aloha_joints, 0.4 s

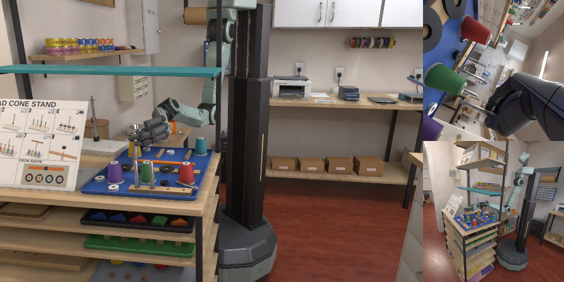R joints -26 14 98 38 -32 -114, 702 360 1017, 97 14 -18, -12 99 10, 6, tips 19 42 149, 31 67 150, 8 67 150, -14 51 68. Torso joints 647. Base. Camera 1096 1293 1327, -57 -76 -31, -80 60 0
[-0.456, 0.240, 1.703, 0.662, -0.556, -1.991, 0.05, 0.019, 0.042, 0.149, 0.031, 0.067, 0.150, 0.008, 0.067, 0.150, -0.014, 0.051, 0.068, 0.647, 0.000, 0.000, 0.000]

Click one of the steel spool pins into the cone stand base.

[-0.372, 0.179, 1.798, 0.418, -0.461, -1.730, 0.00, 0.021, 0.059, 0.143, 0.029, 0.056, 0.147, 0.007, 0.060, 0.147, -0.013, 0.050, 0.068, 0.647, 0.000, 0.000, 0.000]
